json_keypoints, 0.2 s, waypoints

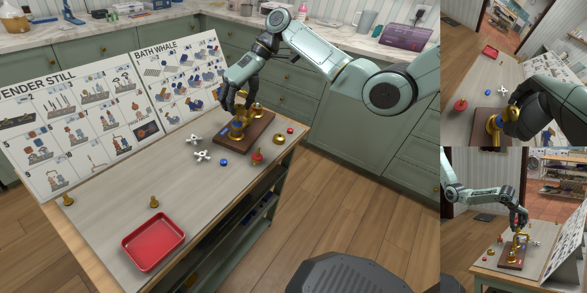R 660 39 154, 1 0 -100, 35 94 0, 37, tips 19 26 148, 31 82 150, 8 83 149, -13 50 69. Base. Camera 264 590 561, 49 -58 -65, -74 -67 4
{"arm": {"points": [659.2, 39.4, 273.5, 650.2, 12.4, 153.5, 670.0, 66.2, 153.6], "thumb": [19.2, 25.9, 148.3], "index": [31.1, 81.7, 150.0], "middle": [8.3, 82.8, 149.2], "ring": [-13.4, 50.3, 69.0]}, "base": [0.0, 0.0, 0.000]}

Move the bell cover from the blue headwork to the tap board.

{"arm": {"points": [646.9, 56.3, 285.4, 639.9, 36.7, 165.4, 654.4, 76.1, 165.4], "thumb": [21.2, 40.9, 145.3], "index": [29.3, 72.8, 148.0], "middle": [8.3, 76.8, 147.2], "ring": [-13.3, 50.8, 67.7]}, "base": [0.2, 0.0, 0.000]}
